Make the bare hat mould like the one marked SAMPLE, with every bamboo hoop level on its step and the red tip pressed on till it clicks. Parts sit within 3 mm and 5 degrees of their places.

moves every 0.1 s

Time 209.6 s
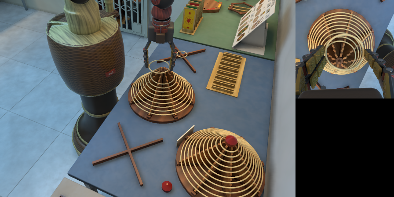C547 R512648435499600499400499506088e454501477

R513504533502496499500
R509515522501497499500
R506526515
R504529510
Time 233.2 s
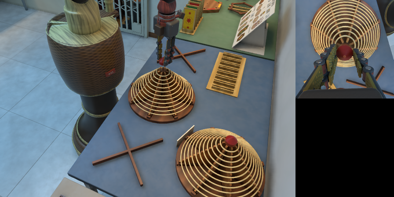C547 R516649444500600498431501572036e456501482

R500512505
R499504501
hold
hold
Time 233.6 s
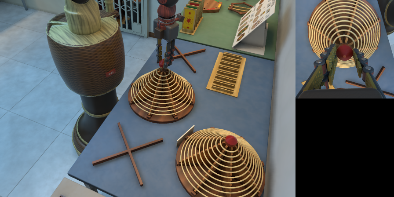C547 R516651444500600499431500572036e457502481

hold
hold
R500499499
R499499498
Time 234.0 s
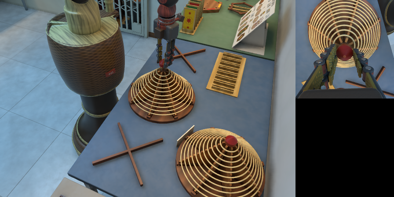C547 R516651444500600499431501572036e458503481

hold
hold
hold
hold
R499504500
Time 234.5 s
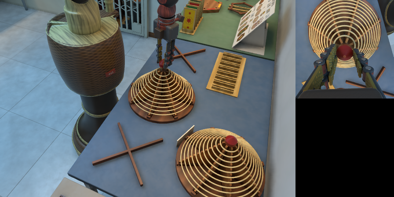C547 R516651444500600499431501572036e458503481

R499509500
R498511500
R498509500
R498507500
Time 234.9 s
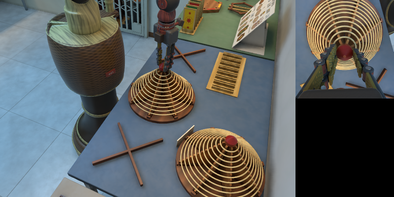C547 R516656444500600499431500572036e460504479

R498506500
R498508500
R498508500
R498510500
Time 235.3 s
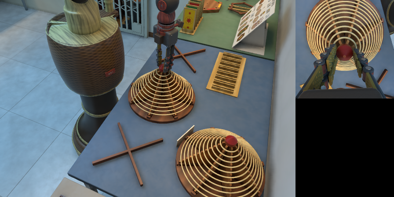C547 R516658444500600499431501572036e461505478

R499511500
R499508500
hold
hold
hold
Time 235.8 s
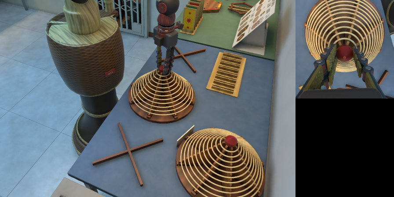C547 R516659444499600499431500572036e463506477

R499502501
R499500501
R499499501
R499497501
